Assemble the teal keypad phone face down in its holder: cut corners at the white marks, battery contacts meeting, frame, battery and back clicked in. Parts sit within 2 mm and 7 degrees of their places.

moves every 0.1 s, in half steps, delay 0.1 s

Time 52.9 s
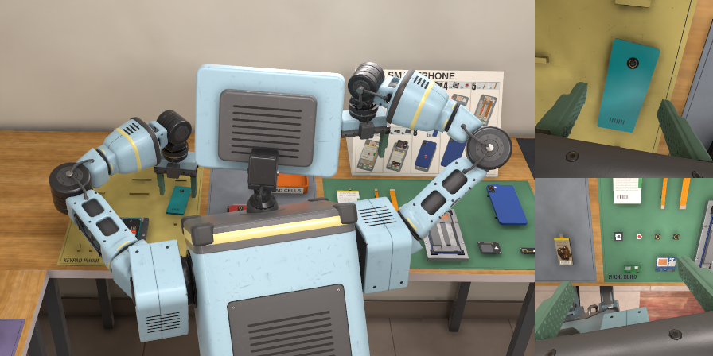C539 R561787626500600500597500523110e627752591 L447838653500600500599500487076e392791599

L504520505
L502518503
L501514502
L500510500
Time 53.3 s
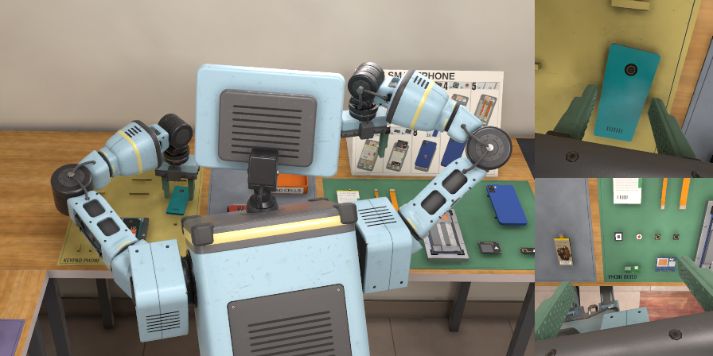C539 R561787626500600500597500522110e627752591 L447842653500600499599500487056e393793600

L500506500
hold
hold
L500500500500500500490
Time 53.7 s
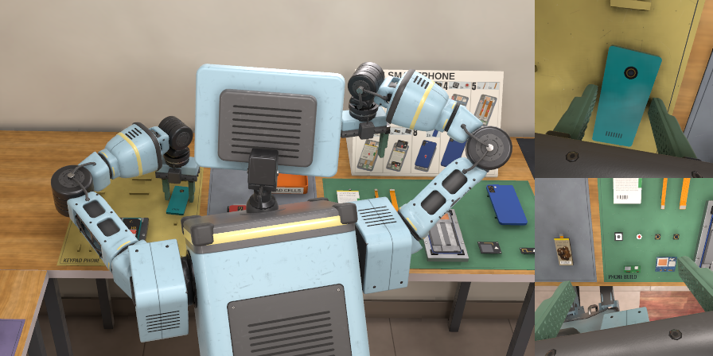C539 R561787626500600500597500522110e627752591 L447843654500600500599500487056e392794600

hold
hold
hold
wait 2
L500486500
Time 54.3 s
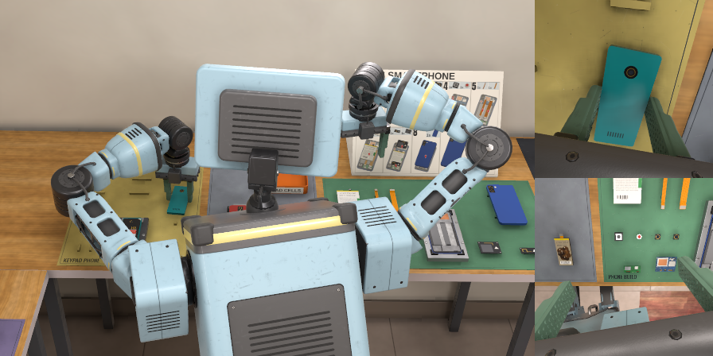C539 R561787626500600500597500522110e627752591 L447843654500600500599500487048e392794600

L499470498
L492456489500498500500
L481450477
L463458453500496500500e463476460
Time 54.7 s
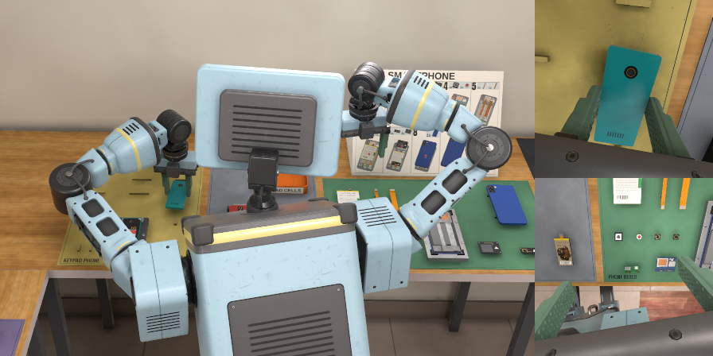C539 R561787626500600500597500522110e627752591 L446836652500600500599500488048e392792599

L448470429500494500500
L440486417499492498500
L436496415499492498500
L436500415498494501500
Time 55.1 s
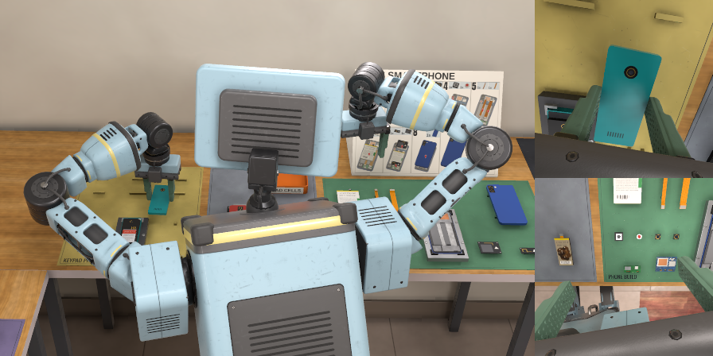C539 R561787626500600500597500523110e627752591 L435831637501600500600499493048e381789587

L437502417498494501500
L446504425497494500500
L454508437497496500500e468510429
L468514456e479506446
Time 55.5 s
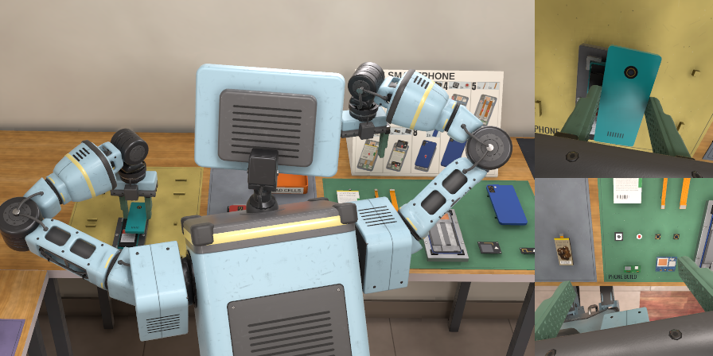C539 R561787626500600500597500522110e627752591 L423831620500600499600500497048e370792569

L481516474500498500500
L490512490
hold
hold
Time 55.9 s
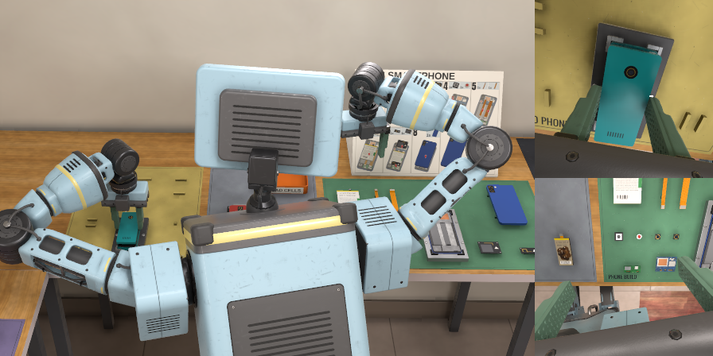C539 R561787626500600500597500522110e627752591 L419834615500600499600500498048e366794561

hold
L502506499498500501500
L502512499
L501514502
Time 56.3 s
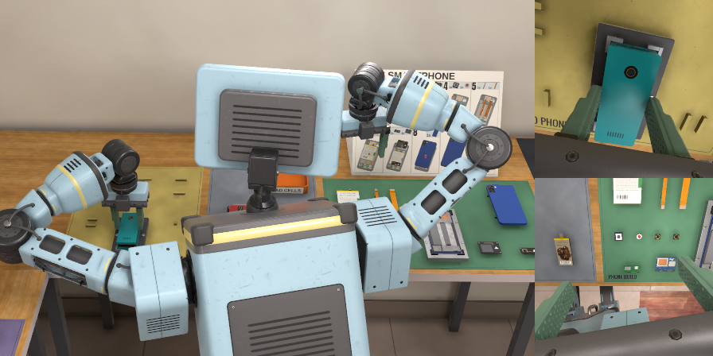C539 R561787626500600500597500522110e627752591 L419835615500600499600500498048e367794561

L501510502500500500505
L500506500
hold
hold
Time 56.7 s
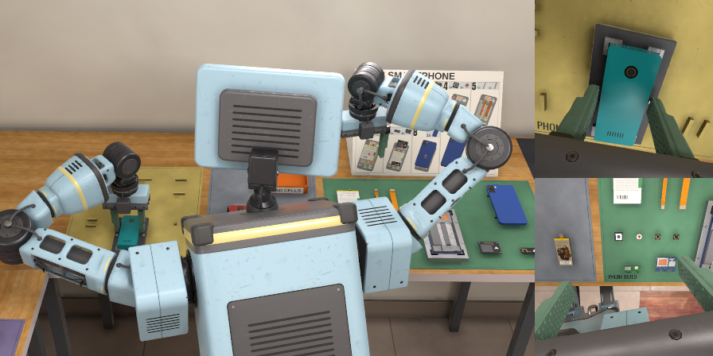C539 R561787626500600500597500522110e627752591 L419837615500600499600500498053e366795561

hold
hold
L500492500502500499500
L500486500503500500471
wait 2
